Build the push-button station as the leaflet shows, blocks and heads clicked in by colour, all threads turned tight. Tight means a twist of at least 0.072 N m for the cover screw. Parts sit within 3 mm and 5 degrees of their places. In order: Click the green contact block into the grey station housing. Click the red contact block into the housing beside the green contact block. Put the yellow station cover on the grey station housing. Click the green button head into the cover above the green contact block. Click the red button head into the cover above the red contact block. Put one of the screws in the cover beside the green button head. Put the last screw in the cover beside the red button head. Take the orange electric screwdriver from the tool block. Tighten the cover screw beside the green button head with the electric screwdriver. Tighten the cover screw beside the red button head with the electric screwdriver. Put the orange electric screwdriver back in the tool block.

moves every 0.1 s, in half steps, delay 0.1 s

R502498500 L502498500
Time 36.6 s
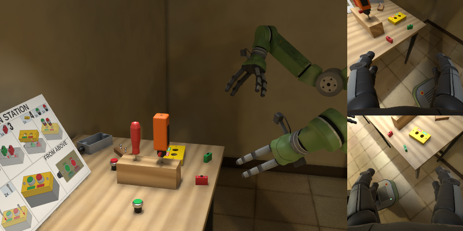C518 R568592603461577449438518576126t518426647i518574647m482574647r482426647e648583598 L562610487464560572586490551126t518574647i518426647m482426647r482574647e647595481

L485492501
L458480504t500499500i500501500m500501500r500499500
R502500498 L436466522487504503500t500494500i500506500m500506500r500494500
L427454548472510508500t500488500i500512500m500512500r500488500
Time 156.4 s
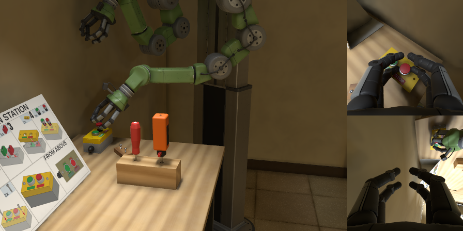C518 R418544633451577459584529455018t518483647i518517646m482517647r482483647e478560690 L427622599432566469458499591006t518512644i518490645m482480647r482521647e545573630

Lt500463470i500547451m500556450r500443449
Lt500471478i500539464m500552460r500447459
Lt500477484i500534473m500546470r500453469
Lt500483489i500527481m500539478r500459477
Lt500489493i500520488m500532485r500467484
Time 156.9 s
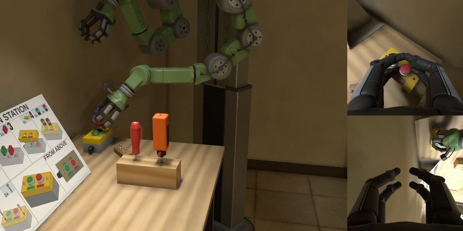C518 R418544633451577459584529455018t518483647i518517646m482517647r482483647e478560690 L426622599432566469458499591000t518505641i518496642m482482645r482519646e545573630

Lt500495497i500511494m500523491r500475490
Lt500501500i500502500m500514496r500485495
Lt500507503i500492504m500505499r500494499
Lm500505499
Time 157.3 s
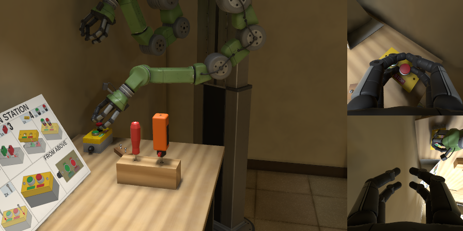C518 R418544633451577459584529455018t518483647i518517646m482517647r482483647e478560690 L426622599432566469458499591000t518508642i518495642m482481646r482520647e545573630

Lt500504502i500494503
Lt500484492i500521487m500529486r500470486
Lt500468479i500542465m500549467r500450466
Lt500462470i500547451m500556451r500443450
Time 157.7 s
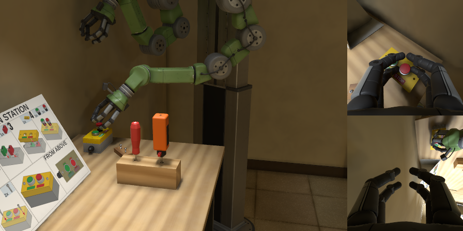C518 R418544633451577459584529455018t518483647i518517646m482517647r482483647e478560690 L426622599432566469458499591000t518507642i518496642m482481646r482520647e545573630

Lt500471478i500539464m500552460r500447459
Lt500477484i500533473m500546469r500453468
Lt500483489i500527481m500539477r500459476
Lt500489493i500519488m500532484r500467483
Lt500495497i500511495m500523491r500475490
Lt500502500i500501500m500514495r500485494
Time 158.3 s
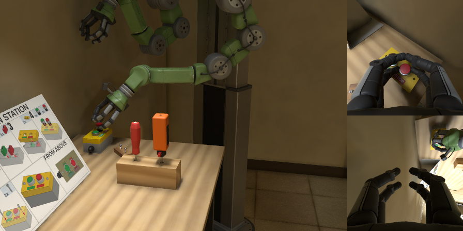C518 R418544633451577459584529454018t518483647i518517646m482517647r482483647e478560690 L426622599432566469458499591000t518506641i518496641m482482646r482520646e545573630

Lt500507503i500493504m500504499r500494498
Li500493504m500505499r500494498
L504502501
L504506501t500484492i500521487m500529486r500470486
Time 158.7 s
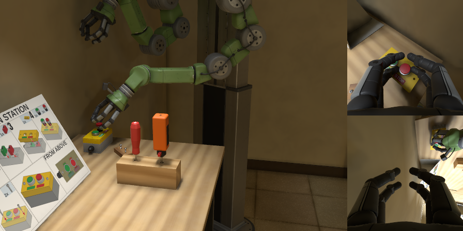C518 R418544633451577459584529455018t518483647i518517646m482517647r482483647e478560690 L427622599432566469458499591006t518512644i518490645m482480647r482521647e545573630

L505508503t500468479i500542465m500549467r500451467
L505510503500500498500t501462470i500547451m500557451r500443451
L506514501t501471478i500539464m500552460r500447460
L506520501t500477484i500533473m500546469r500453469
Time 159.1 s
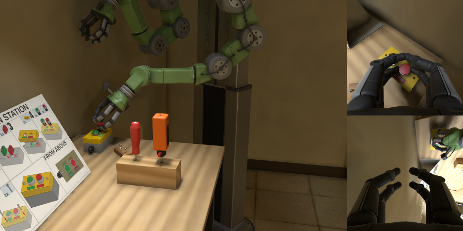C518 R418544633451577459584529455018t518483647i518517646m482517647r482483647e478560690 L427623599432566469458499591000t518505641i518496641m482481646r482519646e545573630

L506524501t500483489i500527481m500540477r500460477
L504518501t500489493i500519488m500532484r500467484
L504518501t500495497i500511494m500524490r500476490
Lt500502501i500502500m500514496r500485496
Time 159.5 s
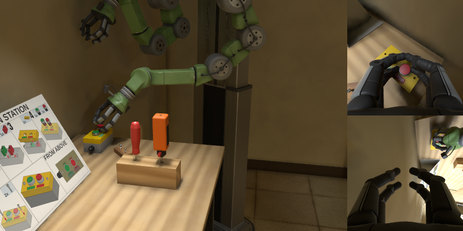C518 R418544633451577459584529455018t518483647i518517646m482517647r482483647e478560690 L427624599432566469458499591000t519506641i518496642m482481646r482519646e546574630

Lt500507503i500493504m500505499r500495499
Li500493504
Lm500506499
Lt500483491i500523486m500532486r500469486
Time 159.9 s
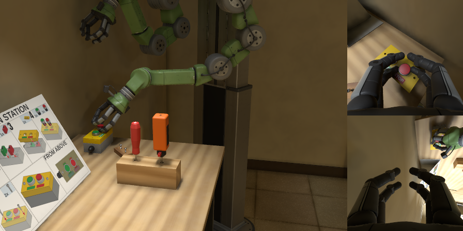C518 R418544633451577459584529454018t518483647i518517646m482517647r482483647e478560690 L427624600432566469458499591006t518512644i518490645m482480646r482520646e545574630

L504516499t500467478i500543463m500550466r500450466
L504520499t500463471i500547451m500557452r500443452
L504526499501500496500t500470477i500540462m500553459r500447458
L506532499t500476483i500534471m500548468r500452467
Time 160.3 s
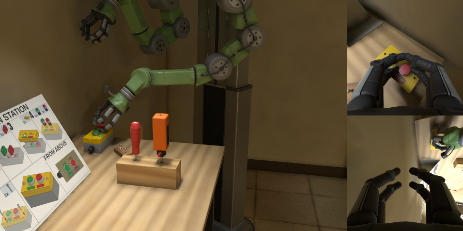C518 R418544633451577459584529454018t518483647i518517646m482517647r482483647e478560690 L427625599432566469458499591000t519504640i518496642m482481645r482519645e545574630

L508538500t500482488i500528479m500541477r500459476
L508542500501500494500t500488493i500521487m500534484r500466484
L508548500t500495497i500513493m500526490r500474490
L508550500t500501500i500504499m500516496r500484495
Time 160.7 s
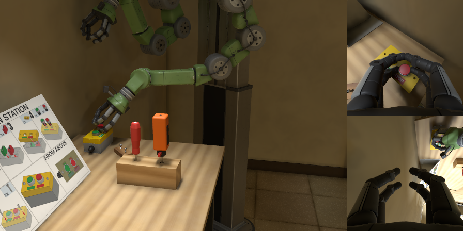C518 R419544633451577459584530454018t518483647i518517646m482517647r482483647e478560690 L427625600432566469458499591000t519505641i518495642m482481645r482519645e545574630

Lt500507503i500494504m500506500r500494500
L509550498t500506503i500493504m500506500r500495500
hold
Lt500488495i500516491m500524492r500477492
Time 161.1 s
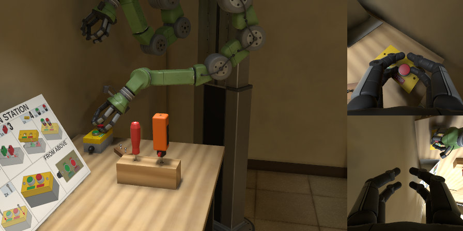C518 R419544634451577459584530454018t518483647i518517646m482517647r482483647e478560690 L427625600432566469458500591005t519512644i518491645m482480645r482519645e544574630

Lt500471482i500539469m500545474r500457474
Lt500462469i500548449m500557454r500445454
L509544498t500469476i500540461m500554460r500448460
L508532500501500496500t500476483i500534471m500548470r500453470
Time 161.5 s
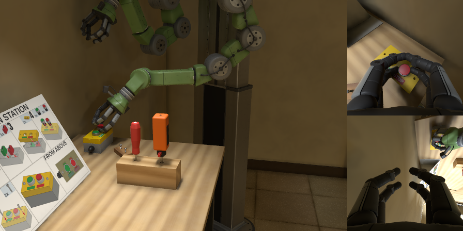C518 R419544634451577459584529454018t518483647i518517646m482517647r482483647e478560690 L427625600432566469458500591000t519505641i518496642m482480644r482518644e544574630

L506518499500500498500t500482488i500528479m500542478r500459478
L504506499500500500500t500488493i500521487m500534485r500467485
L502496500t500491494i500516489m500531487r500470487
L502496500500498502500t500503499i500502497m500519493r500480493
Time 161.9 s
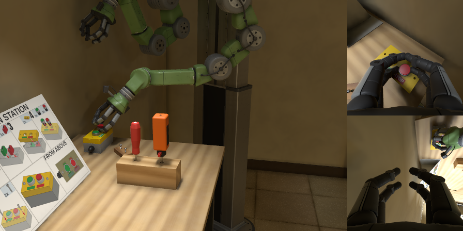C518 R418544633451577459584529454018t518483647i518517646m482517647r482483647e478560690 L427625599432567469458500591000t519506641i518496642m482481645r482519645e545574630

Lt500519503i500482504m500503499r500497499
Lt500526505i500472507m500494501r500505501
Lt500521504i500475506m500494501r500506500
Lt500509502i500486502m500494501r500505500
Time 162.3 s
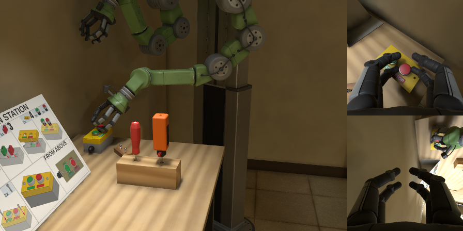C518 R418544633451577459584529454018t518483647i518517646m482517647r482483647e478560690 L427624599432566469458499591032t519526645i518478647m482478646r482522646e546574630

Lt500500501i500497500m500497501r500503500
Lt500498501i500501500m500499500r500501500
Lt500497501i500502500
Li500502500m500501500
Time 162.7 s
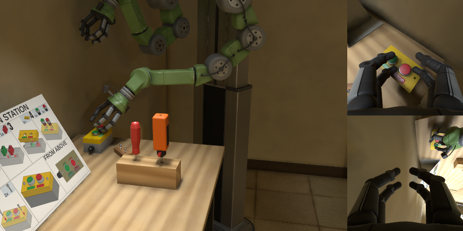C518 R418544633451577459584529455018t518483647i518517646m482517647r482483647e478560690 L427624599432566469458499591041t519529646i518471647m482474647r482526646e546574630

L502496502t500498500r500499500
L502486502i500502499
L502476500t500499500
L502474500t500499500
L504478501i500501500
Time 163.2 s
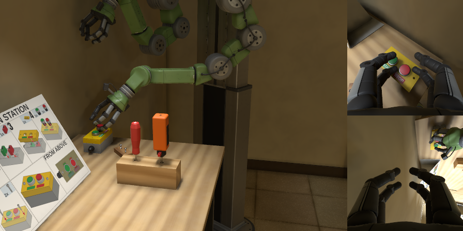C518 R418544633451577459584529455018t518483647i518517646m482517647r482483647e478560690 L427621600432566469458499591037t519527646i518473647m482475647r482525646e546573630

Lt500499500
Li500501500
Li500501500m500502500r500499500
Lt500496500i500505500m500505500r500496500
Lm500505500
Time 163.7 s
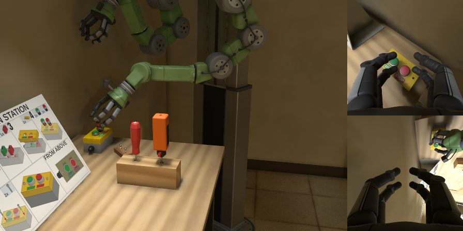C518 R418544633451577459584529455018t518483647i518517646m482517647r482483647e478560690 L427619600432566469458499591035t519526646i518474647m482475647r482525646e546573630

Lt500496500i500505500m500505500r500496500
Lt500496500i500505500m500505500r500496500
Lt500496500i500505500m500505500r500496500
Lt500496500i500505500m500505500r500496500
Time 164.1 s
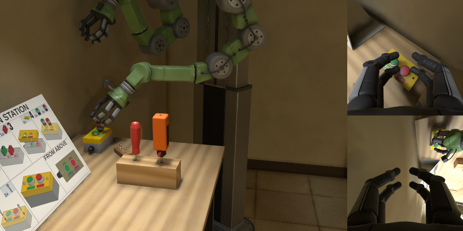C518 R418544633451577459584529455018t518483647i518517646m482517647r482483647e478560690 L427619600432566469458499591025t519521646i518480647m482481647r482520646e546573630

Lt500496500i500505500m500505500r500496500
Lt500496500i500505500m500505500r500496500
Lt500496500i500505500m500505500r500496500
Lt500496501i500505500m500506500r500496501
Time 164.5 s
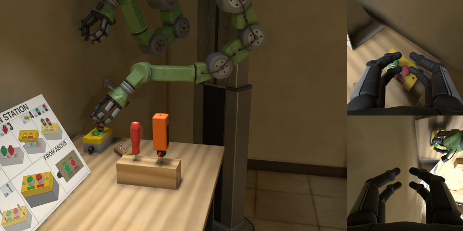C518 R418544633451577459584529455018t518483647i518517646m482517647r482483647e478560690 L427619599432566469458499591014t519516646i518486647m482486647r482516646e546573630

Lt500496501i500505500m500506500r500496501
Lt500496500i500505500m500506499r500495500
Lt500494500i500505500m500502499r500499499
Lt500494500i500505500
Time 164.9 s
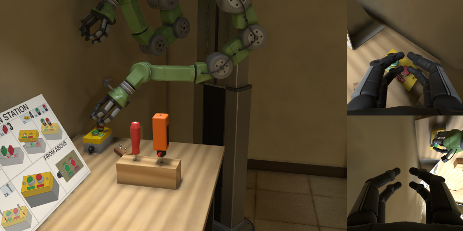C518 R418544633451577459584529455018t518483647i518517646m482517647r482483647e478560690 L427619599432566468458499591004t519511647i518491647m482490648r482513648e546573630

Lt500495500r500499499
Lt500493496i500512494m500515494r500485494
Lt500483489i500527483m500530484r500470485
Lt500490493i500517490m500520490r500480491
Lt500498498i500505497m500510496r500490496
L502496500t500500499i500502499m500508497r500492497
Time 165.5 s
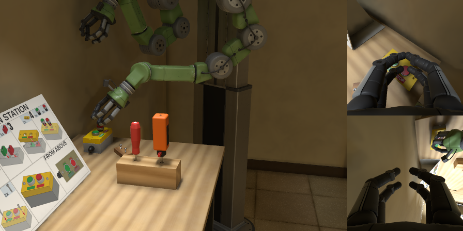C518 R418544633451577459584529455018t518483647i518517646m482517647r482483647e478560690 L427619599432566468458499591000t519506646i518496646m482490648r482513647e546573630

L502492500500502500500
Lt500499499i500502499
L502494502500500500500
hold
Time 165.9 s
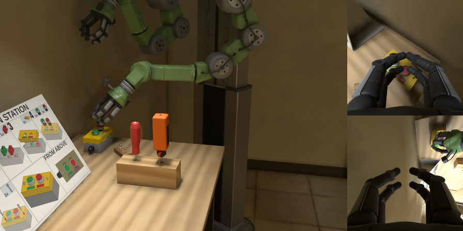C518 R418544633451577459584529455018t518483647i518517646m482517647r482483647e478560690 L427618599432566469458500591000t519508646i518495646m482490648r482513647e546572630

hold
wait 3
Li500503499
Lt500498500
hold
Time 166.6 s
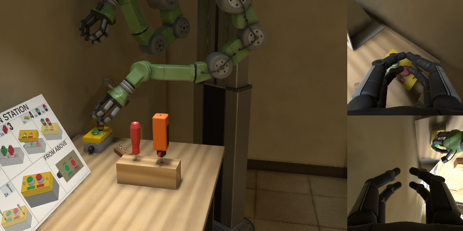C518 R418544633451577459584529455018t518483647i518517646m482517647r482483647e478560690 L427618600432566469458500591000t519508646i518495646m482490648r482513647e546572630

L502498502
Lt500497499
hold
Li500504498e498488500
L502504500
L502512500
L504520501500500498500
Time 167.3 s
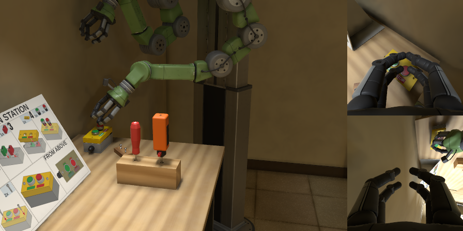C518 R418544633451577459584529454018t518483647i518517646m482517647r482483647e478559690 L427618600432566469458500591000t519508646i518495646m482490648r482513647e546571630

L506524501i500503499
L508532502501500496500
L508538500
L510544500502500492500
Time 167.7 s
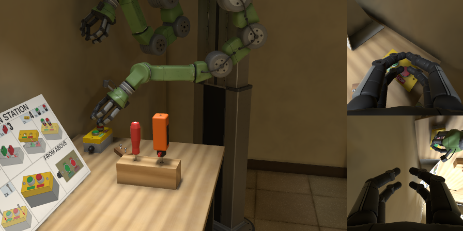C518 R418544633451577459584529454018t518483647i518517646m482517647r482483647e478559690 L427619600431566469458500591000t519508646i518495646m482491647r482512647e545571630

L512550500
L512544500
hold
hold
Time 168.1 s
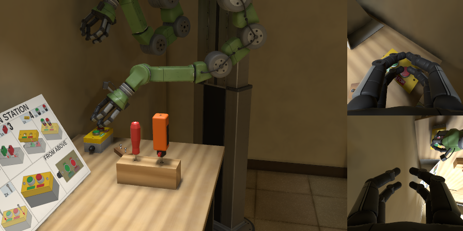C518 R418544633451577459584529454018t518483647i518517646m482517647r482483647e478559690 L427621600432566469458500591000t519508646i518495646m482491647r482512646e545572630

hold
L508530502
L506512501500500498500
L506484501t500499500i500501499m500505499r500495499
L506450501500500502500t500502500i500497500m500500499r500498499
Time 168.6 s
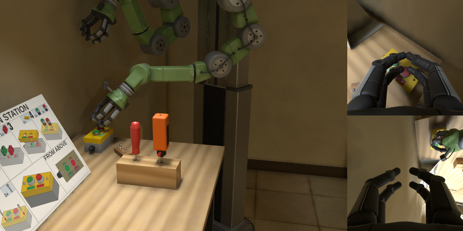C518 R418544633451577459584529454018t518483647i518517646m482517647r482483647e478560690 L427621600432567469458500591000t519508646i518495646m482491647r482512647e545572630

L507414493502498502500t500509500i500488500m500491500r500506500
R508498500500498502500 L516402481502494500500t500515501i500483501m500483501r500514501
R520510482502488502500 L516404454502490498500t500519501i500480501m500480501r500519501
R531524457506478501500 L510408431503488496500t500516500i500482500m500482500r500517500
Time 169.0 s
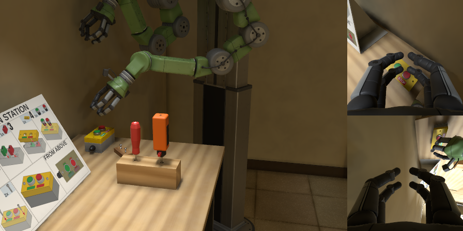C518 R418544633451577459584530455018t518483647i518517646m482517647r482483647e478560690 L429605598432566468457499590014t519516646i518486646m482486646r482515646e547568630

R542538435510468502500 L509410418503486495500i500488500r500512500
R551550421511460504500 L515412415503484495500
R553556419509458506500 L527418418501486494500t500502500
R557562424505460505500 L537420418499486494500
